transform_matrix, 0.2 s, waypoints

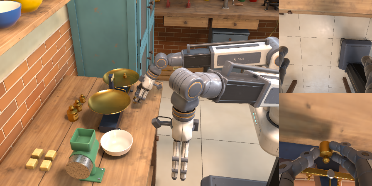R 693 -73 56, 49 14 -86, -29 96 -1, 17, tips 0 -18 145, 12 14 146, -12 17 147. L 462 520 284, 0 0 -100, 0 -100 0, 126, tips 0 75 145, 12 -74 147, -12 -74 147. Camera 479 1120 896, 14 -82 -55, -99 -15 -1
right matrix: -0.822 -0.288 0.492 0.693 -0.253 0.958 0.139 -0.073 -0.511 -0.010 -0.860 0.056; gripper: 0.017; thumb: 0.000 -0.018 0.145; index: 0.012 0.014 0.146; middle: -0.012 0.017 0.147
left matrix: 1.000 0.000 -0.002 0.462 0.000 -1.000 -0.001 0.520 -0.002 0.001 -1.000 0.284; gripper: 0.126; thumb: 0.000 0.075 0.145; index: 0.012 -0.074 0.147; middle: -0.012 -0.074 0.147

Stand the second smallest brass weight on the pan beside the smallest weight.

right matrix: -0.841 -0.263 0.473 0.683 -0.238 0.965 0.115 -0.072 -0.486 -0.016 -0.874 0.105; gripper: 0.001; thumb: 0.000 -0.009 0.142; index: 0.012 0.008 0.144; middle: -0.012 0.009 0.144
left matrix: 1.000 0.000 -0.001 0.462 0.000 -1.000 0.000 0.520 -0.001 0.000 -1.000 0.284
